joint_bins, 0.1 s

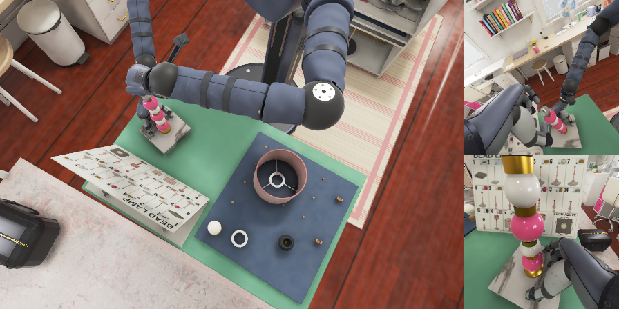R joints 55 23 -96 74 39 -16 77, 550 41 43, -14 57 -81, 97 23 0, 58, tips 16 -3 125, 15 97 125, 6 43 75, -10 41 66, -22 39 59. L joints 101 45 -102 99 116 -48 -12, 520 84 355, -15 -14 -98, -50 87 -5, 25, tips 16 -18 107, 17 -73 107, 6 -43 74, -10 -40 65, -21 -39 59. Torso joints 742. Base. Camera 602 554 1081, -18 -24 -95, -80 60 0

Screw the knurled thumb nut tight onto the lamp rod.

128 128 128 128 128 128 128 113 128 128 128 128 128 128 128 128 128 128 128 128 128 128 128 142 128 110 139 107 143 171 65 128 128 129 128 128 128 127 128 128 128 128 128 128 128 129 128 128 128 128
